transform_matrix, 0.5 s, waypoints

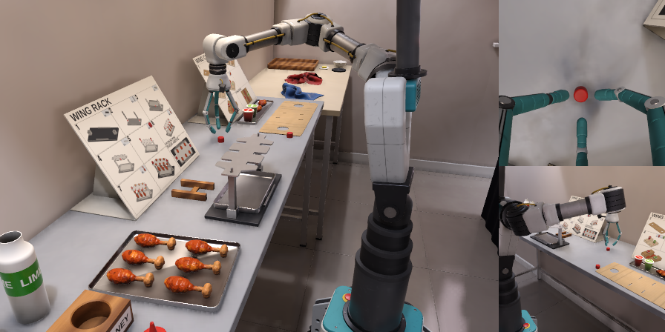R 640 -153 900, 0 0 -100, 99 17 0, 41, tips 0 -27 200, 24 13 200, -24 14 200. Base. Camera -52 1039 1399, 39 -81 -43, -90 -43 0
matrix: -0.169 0.986 -0.002 0.640 0.986 0.169 -0.001 -0.153 0.000 -0.002 -1.000 0.900; gripper: 0.041; thumb: 0.000 -0.027 0.200; index: 0.024 0.013 0.200; middle: -0.024 0.014 0.200
base: 0.000 0.000 0.000

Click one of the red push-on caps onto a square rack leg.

matrix: -0.169 0.986 -0.002 0.636 0.986 0.169 -0.001 -0.152 -0.001 -0.002 -1.000 0.865; gripper: 0.035; thumb: 0.000 -0.023 0.200; index: 0.020 0.012 0.200; middle: -0.020 0.011 0.200
